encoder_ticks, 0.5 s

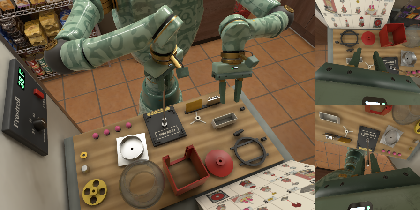R joints 91 32 -71 106 146 -137 -79, 421 -127 312, -1 0 -100, 44 -90 0, 17. L joints 75 28 -69 111 84 -109 -86, 517 67 262, 55 -15 -82, -26 -97 0, 36. Torso joints 432. Base. Camera 788 -261 792, -53 15 -84, 34 94 -4
3088,2412,1238,3257,3706,487,1144,17,2906,2367,1266,3312,2999,807,1071,36,432,0,0,2048

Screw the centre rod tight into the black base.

3086,2414,1238,3256,3705,486,1143,0,2906,2367,1266,3312,2999,807,1071,36,432,0,0,2048
